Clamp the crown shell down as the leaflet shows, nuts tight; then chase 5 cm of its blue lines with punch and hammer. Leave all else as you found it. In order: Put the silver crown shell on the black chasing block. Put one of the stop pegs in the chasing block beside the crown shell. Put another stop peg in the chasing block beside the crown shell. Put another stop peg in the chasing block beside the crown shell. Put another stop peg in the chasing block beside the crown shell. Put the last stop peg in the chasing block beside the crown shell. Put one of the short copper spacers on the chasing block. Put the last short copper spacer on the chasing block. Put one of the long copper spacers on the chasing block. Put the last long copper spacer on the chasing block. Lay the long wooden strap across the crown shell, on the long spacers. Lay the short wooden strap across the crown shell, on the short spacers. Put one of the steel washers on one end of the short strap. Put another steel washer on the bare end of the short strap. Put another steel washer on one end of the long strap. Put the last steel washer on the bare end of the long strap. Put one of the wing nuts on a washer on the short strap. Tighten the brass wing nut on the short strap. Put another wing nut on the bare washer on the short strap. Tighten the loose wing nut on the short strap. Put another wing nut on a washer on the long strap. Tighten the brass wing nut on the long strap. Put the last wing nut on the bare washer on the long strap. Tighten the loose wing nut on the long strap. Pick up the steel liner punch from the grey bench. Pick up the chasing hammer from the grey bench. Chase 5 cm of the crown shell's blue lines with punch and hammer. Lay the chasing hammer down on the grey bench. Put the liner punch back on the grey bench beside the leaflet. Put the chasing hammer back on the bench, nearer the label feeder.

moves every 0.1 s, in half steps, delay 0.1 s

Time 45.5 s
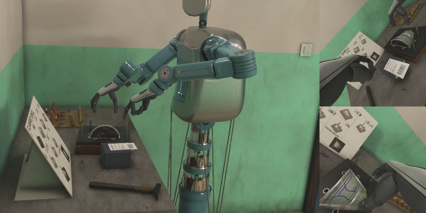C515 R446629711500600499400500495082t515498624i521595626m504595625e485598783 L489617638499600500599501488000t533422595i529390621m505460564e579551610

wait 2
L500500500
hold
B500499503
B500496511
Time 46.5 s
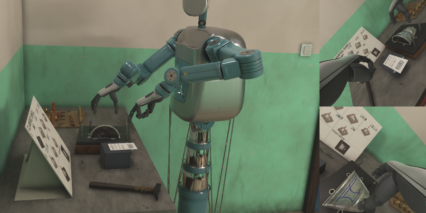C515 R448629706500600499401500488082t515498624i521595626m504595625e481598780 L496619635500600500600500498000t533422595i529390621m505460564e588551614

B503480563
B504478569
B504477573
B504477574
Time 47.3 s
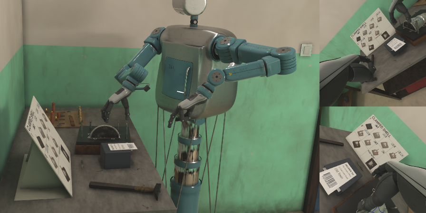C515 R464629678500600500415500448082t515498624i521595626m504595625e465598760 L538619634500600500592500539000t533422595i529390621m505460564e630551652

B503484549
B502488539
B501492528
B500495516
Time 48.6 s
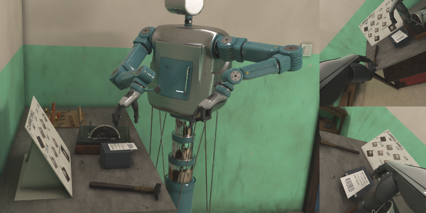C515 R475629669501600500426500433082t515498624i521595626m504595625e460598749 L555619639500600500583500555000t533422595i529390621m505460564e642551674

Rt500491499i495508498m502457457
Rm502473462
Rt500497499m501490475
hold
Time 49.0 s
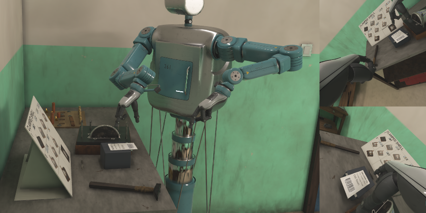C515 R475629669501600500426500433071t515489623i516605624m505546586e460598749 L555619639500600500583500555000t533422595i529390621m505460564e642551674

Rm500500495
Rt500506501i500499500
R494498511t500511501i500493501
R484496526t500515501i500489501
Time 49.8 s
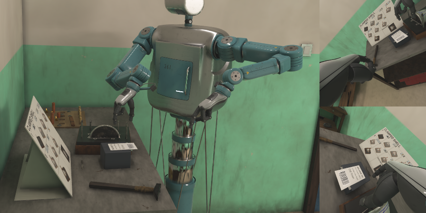C515 R469630678500600499426500432044t515507624i516588625m506544575e453601758 L555619639500600500583500555000t533422595i529390621m505460564e642551674

R444518588t500512500i500488500e446508595
R443518590502498501500t500509500i500488500e451502597
R443518590t500498500i500498500e458496602
R443520590t500506499i500492499m500500498e461490605
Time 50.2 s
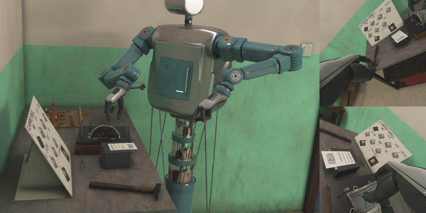C515 R457633697500600499427499431021t515522624i516573625m506544575e442604778 L555619639500600500583500555000t533422595i529390621m505460564e642551674

R444520588500498500500t500502500i500497500m501500500
R442518588t500504500i500496500
R441518590503498499500t500502500i500498500
R443518590503498499500t501512497i501488497m500500498
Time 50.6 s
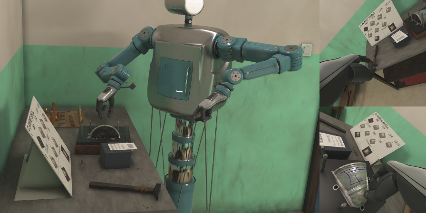C515 R444637716500600499428499431016t515525624i516568625m507544574e434600802 L555619639500600500583500555000t533422595i529390621m505460564e642551674

R444518588500498500500t499500500i499500500m499500500
R444518588500498500500t500507498i500493498m500500499
R443520590500498500500t499496501i499505501m500500501e487412591
R443518590500498500500
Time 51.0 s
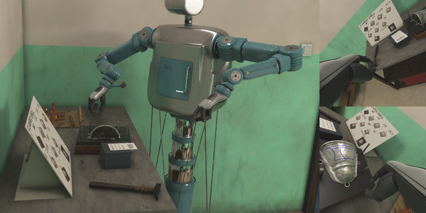C515 R433641733500600499429500430009t515530623i516563624m506544574e431588824 L555619639500600500583500555000t533422595i529390621m505460564e642551674

R443518590
R444518588500498500500t500498501i500502501
R444518588
R441518590500498500500
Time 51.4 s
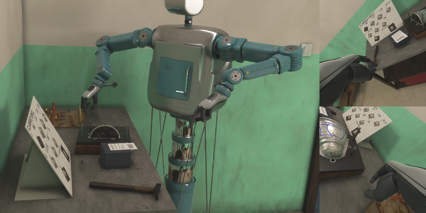C515 R420645755500600499430500428013t515527624i515566625m506544574e430567839 L555619639500600500583500555000t533422595i529390621m505460564e642551674

R444522587
R451528578502498501500
R466534556
R482536528
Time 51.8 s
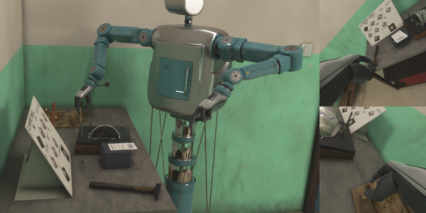C515 R408650773500600500431500427013t515527625i515567626m506544574e430552844 L555619639500600500583500555000t533422595i529390621m505460564e642551674

R495528509
R499512502500500500500
hold
hold
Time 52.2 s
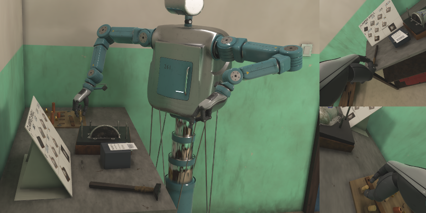C515 R406655776500600500432500427013t515527625i515567626m506544574e430554844 L555619639500600500583500555000t533422595i529390621m505460564e642551674

R498510499t500506500i500495500
R499522497
R499524497t500506500i500494500
R498518499t500505500i500494500
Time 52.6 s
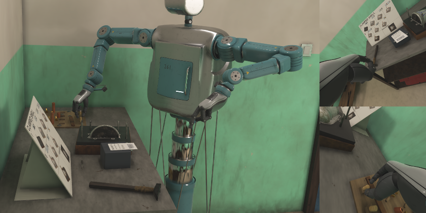C515 R406658776500600500432500427007t515531625i515563626m506544574e430557843 L555619639500600500583500555000t533422595i529390621m505460564e642551674

R500512500t500505500i500494500
Rt500505500i501494500
R501504498t501503499i501496499
Rt501508497i501491497m500500498
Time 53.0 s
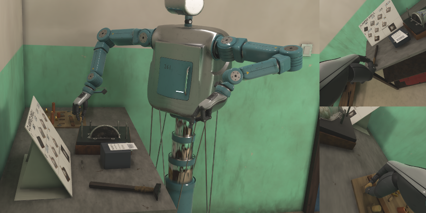C515 R405660776500600500432500427001t515535625i516558626m506544574e431559843 L555619639500600500583500555000t533422595i529390621m505460564e642551674

Rt502514495i502486494m500500497
R500500500t502515494m500500497
Rt502516495i503485495m500500497
Rm500500497
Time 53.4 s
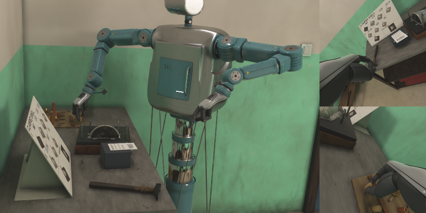C515 R405660776500600500432500427000t515536624i516557625m506544572e431560843 L555619639500600500583500555000t533422595i529390621m505460564e642551674

Rm500500497
Ri502485494m500500497
hold
R501490498m500500497
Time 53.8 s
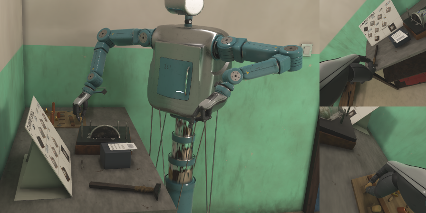C515 R405660776500600500432500427000t515536624i517557626m507544568e431559843 L555619639500600500583500555000t533422595i529390621m505460564e642551674

R501470498
R501450484500504500500t503515495m500500497
R506438458500512500500
R512446430500518500500t503511496i500490496m500501498
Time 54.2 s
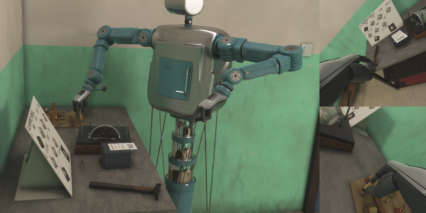C515 R406655775500600500431500428000t514536624i517556626m507544565e430555843 L555619639500600500583500555000t533422595i529390621m505460564e642551674

R517468409500524500500t503510497i500491497
R527482399500526500500t500506498i500495498
R541486400500526500500t500505499i501495499
R554486411500526500500t499498501i499502501m500499512e501606430
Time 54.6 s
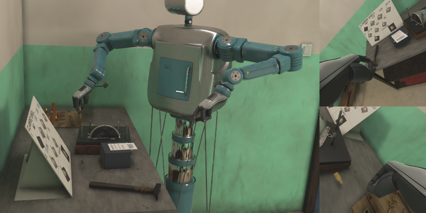C515 R409647760500600500421500438000t516541623i517552624m507545563e430568839 L555619639500600500583500555000t533422595i529390621m505460564e642551674

R540492446500516500500t500501501i500499501
Rt500502501
Rt500504501
R499500502t500505498i501494498m499500500
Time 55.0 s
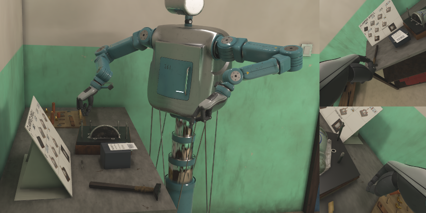C515 R417645745500600500414500450000t515540625i516553626m507544574e430582829 L555619639500600500583500555000t533422595i529390621m505460564e642551674

Rt501508497i502490497m500500497
Rt501505498i501494498
Rm500500497
R500500500t500504499i500497499m500500497
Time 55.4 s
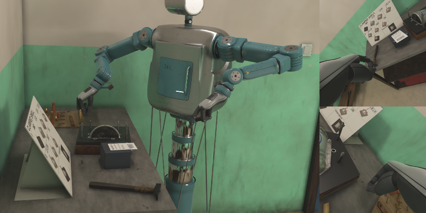C515 R417645745500600500414500450000t515541625i517551626m506544572e430582829 L555619639500600500583500555000t533422595i529390621m505460564e642551674

Rt500503499i500501500m500500499
Rt500503499i500502500m500500502
hold
Rm500500503
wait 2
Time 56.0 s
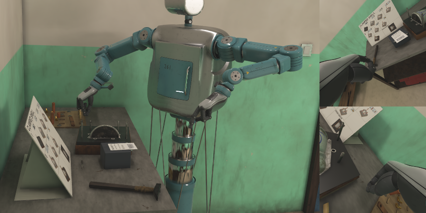C515 R417645745500600500414500450000t515539625i517550625m506544573e430582829 L555619639500600500583500555000t533422595i529390621m505460564e642551674

hold
hold
hold
hold
hold
Rt500503499
hold
hold
hold
hold
hold
hold
hold
hold
hold
hold
hold
hold
hold
Ri500502500
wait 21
Rt500502499
hold
Rt500503498i500502500
Rt500504499i500501500
Rt500505499m500500499
Ri500501500m500500498
Rt500504499i500502500
Rt500503499i500502500
Rm500500501
hold
hold
hold
hold
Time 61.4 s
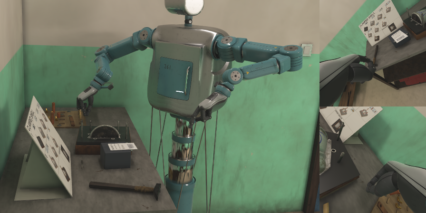C515 R417645745500600500414500450000t514539625i518550625m506544573e430582829 L555619639500600500583500555000t533422595i529390621m505460564e642551674

hold
hold
hold
hold
hold
hold
hold
hold
Ri500503500
hold
hold
Ri500502500
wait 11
Rt500499500i499508502
Rt500484503i498525504
Rt499467502i498538502m500500501
Rt501460500i499544498
Rt501467497i500529496m500500501
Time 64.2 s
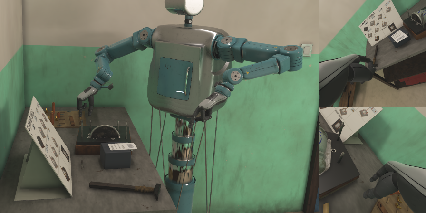C515 R417645745500600500414500450030t514516627i516579629m506544573e430582829 L555619639500600500583500555000t533422595i529390621m505460564e642551674

Rt501477495i500520495
Ri500511497
hold
hold
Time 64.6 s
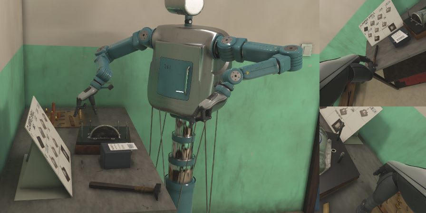C515 R417645745500600500414500450070t515488623i516603625m506544574e430582829 L555619639500600500583500555000t533422595i529390621m505460564e642551674

hold
R506504500498506499500t500510502i499495501
R517506500496514499500t500517502i499488501
R528510499492524499500t500517499i499487501
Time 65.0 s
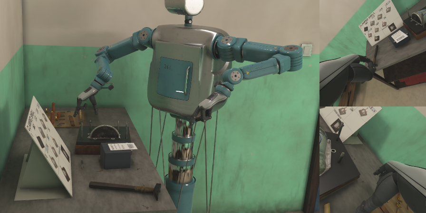C515 R418645745500600499413500451070t515489623i516603625m506544574e430583829 L555619639500600500583500555000t533422595i529390621m505460564e642551674

R535514497490530499500t500513492i500491498
R541516497490534499500t500512484i500491489
R541516497490536499500t501509485i501489482
R543516498491536497500t501510490i501490485
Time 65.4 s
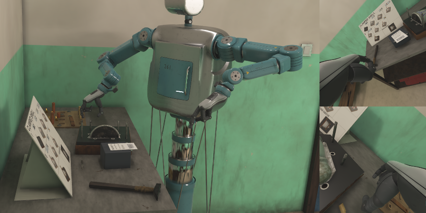C515 R426648744501600491404498473036t516512613i515583619m506544574e433590827 L555619639500600500583500555000t533422595i529390621m505460564e642551674

R543518498491536497500t501512496i501491492
R541520497490536499500t501509499i501490499
R541528497490534499500t500503500i500495500
R533554497492526499500i501495500e536540483
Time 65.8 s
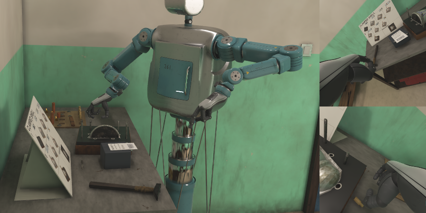C515 R435652743499599484400499500018t517524607i517571608m506544574e440601823 L555619639500600500583500555000t533422595i529390621m505460564e642551674

R524576498494518498500i501496500e532534486
R511570500498510499500t500501500e526524492
R504550499t501504500e516514497
R502526501t501501499i500499499
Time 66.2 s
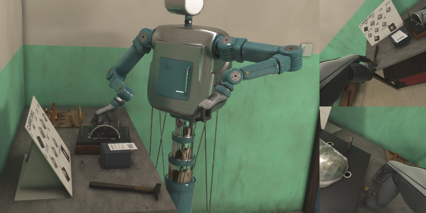C515 R439665743498598481401500512016t517524607i518566608m506544574e447609820 L555619639500600500583500555000t533422595i529390621m505460564e642551674

Rt500503499i500496499m500500499
Rt500499500i500499500m500500501
R498500499t500503499i500498499m500500499
Rt500501500i499502500m500500501
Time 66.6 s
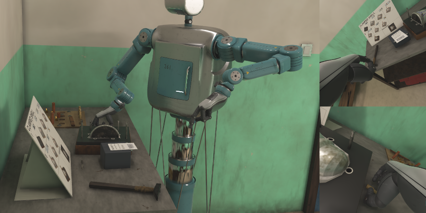C515 R439667743498598481401500511012t517527606i518564607m506544574e448610820 L555619639500600500583500555000t533422595i529390621m505460564e642551674

hold
hold
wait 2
R500502500
R500506500
